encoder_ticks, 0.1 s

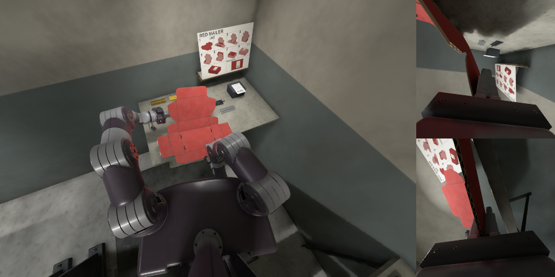R joints -24 85 56 59 11 -112 -74, 433 -66 29, 97 24 3, -2 21 -98, 7. L joints 14 61 27 56 -95 -67 36, 618 119 183, 38 -85 -36, 92 40 3, 0. Torso joints 793. Base. Camera 11 -8 857, 50 -7 -86, -14 -99 0
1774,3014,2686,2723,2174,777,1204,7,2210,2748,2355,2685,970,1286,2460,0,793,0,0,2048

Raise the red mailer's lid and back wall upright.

1770,3022,2679,2722,2177,797,1161,0,2210,2612,2443,2825,989,1332,2379,0,793,0,0,2048
